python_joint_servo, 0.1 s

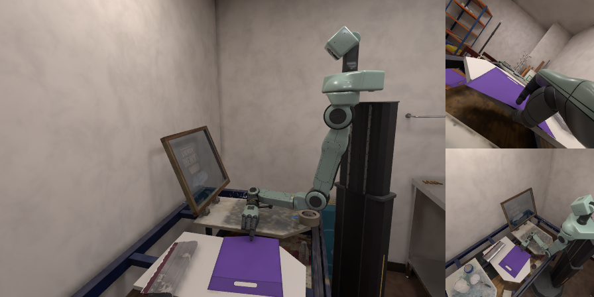R joints 58 6 83 69 -105 -97, 439 -169 20, 36 41 -84, 55 63 55, 6, tips 20 38 148, 21 73 150, 8 52 90, -13 49 80. Torso joints 795. Camera 1008 742 671, -42 -89 -19, -90 44 -4
arm.servo_j([1.007, 0.097, 1.457, 1.204, -1.833, -1.689])
arm.gripper.move(0.006)
arm.move_thumb(0.020, 0.038, 0.148)
arm.move_index(0.021, 0.073, 0.150)
arm.move_middle(0.008, 0.052, 0.090)
arm.move_ring(-0.013, 0.049, 0.080)
torso.move(0.795)

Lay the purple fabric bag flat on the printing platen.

arm.servo_j([1.011, 0.097, 1.467, 1.206, -1.840, -1.681])
arm.gripper.move(0.001)
arm.move_thumb(0.019, 0.041, 0.148)
arm.move_index(0.021, 0.069, 0.150)
arm.move_ring(-0.014, 0.049, 0.080)
